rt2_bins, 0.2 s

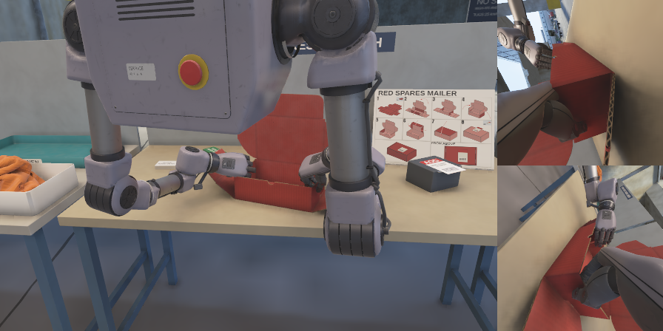R 443 -110 60, 49 -2 -87, 8 100 2, 0, tips 15 39 124, 21 51 126, 5 52 124, -11 52 122, -28 49 110. L 503 137 57, 90 -5 -44, 4 100 -4, 0, tips 14 -41 124, 21 -53 126, 5 -55 126, -10 -42 118, -29 -49 110. Base. Camera -513 -313 520, 85 37 -37, 38 -92 -4

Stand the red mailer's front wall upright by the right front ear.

0 128 128 128 128 128 128 254 128 128 128 128 128 128 128 128 128 128 128 128 128 128 128 128 129 128 129 122 129 254 128 128 128 128 128 128 128 128 128 128 126 129 128 128 128 128 128 128
